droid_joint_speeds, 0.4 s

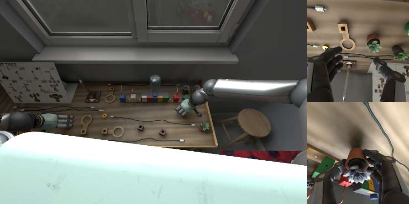R joints 75 37 -116 98 -42 -17 2, 491 -142 818, 15 19 -97, -79 61 0, 46, tips 0 -35 145, 23 20 146, 0 30 146, -23 21 146. L joints 70 112 -114 119 -28 -13 2, 288 549 903, 34 3 -94, -11 99 -1, 77, tips 0 48 145, 23 -46 147, 0 -46 146, -23 -45 147. Torso joints 845. Base. Camera 119 10 1554, 48 6 -88, 12 -99 0

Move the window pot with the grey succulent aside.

[-0.02, 0.37, -0.15, 0.64, 0.09, -0.38, 0.04, 0.75, 0.000, 0.000, 0.000, 0.000, 0.000, 0.000, 0.000, 0.000, 0.000, 0.000, 0.000, 0.000, 0.00, 0.00, 0.00, 0.00, 0.00, 0.00, 0.00, 0.39, 0.000, 0.000, 0.000, 0.000, 0.000, 0.000, 0.000, 0.000, 0.000, 0.000, 0.000, 0.000, 0.000, 0.000, 0.000, 0.000]
